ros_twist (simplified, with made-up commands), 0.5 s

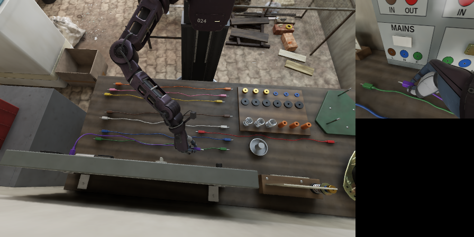R 611 -24 43, 7 60 -80, 99 -11 0, 2, tips 13 28 105, 13 48 106, 5 37 58, -8 34 52, -18 33 47. Base. Camera 750 -63 739, -36 -6 -93, -9 100 -3

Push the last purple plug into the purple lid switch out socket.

twist: {linear: {x: 0.000, y: -0.001, z: 0.007}, angular: {x: 0.00, y: 0.00, z: 0.00}}
gripper: {position: 0.000}
thumb: {thumb_x: 0.000, thumb_y: 0.000, thumb_z: 0.000}
index: {index_x: 0.000, index_y: 0.000, index_z: 0.000}
middle: {middle_x: 0.000, middle_y: 0.000, middle_z: 0.000}
ring: {ring_x: 0.000, ring_y: 0.002, ring_z: -0.001}
little: {little_x: 0.000, little_y: 0.000, little_z: 0.000}
cmd_vel: {linear: {x: 0.000, y: 0.000}, angular: {z: 0.000}}
